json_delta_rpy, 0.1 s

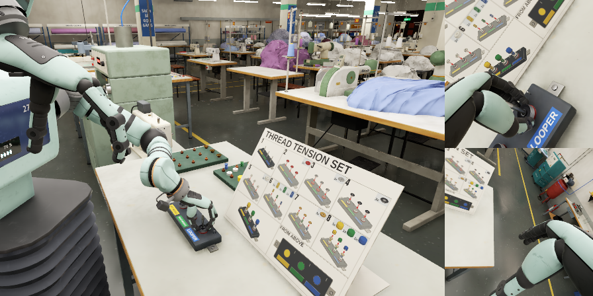R 468 -311 1224, 0 0 -100, 100 0 0, 81, tips 13 -10 103, 18 89 104, 3 90 105. L 503 86 838, 5 0 -100, -92 -39 -4, 18, tips 13 -24 104, 20 -54 105, 5 -56 105. Base. Camera 664 -575 1336, -14 92 -37, 99 15 -1

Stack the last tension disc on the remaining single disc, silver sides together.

{"left": {"grip": 0.20, "thumb": {"thumb_x": 1.0, "thumb_y": 3.0, "thumb_z": 1.0}, "index": {"index_x": 1.0, "index_y": -2.0, "index_z": 2.0}, "middle": {"middle_x": -0.8, "middle_y": -1.9, "middle_z": 1.3}}}
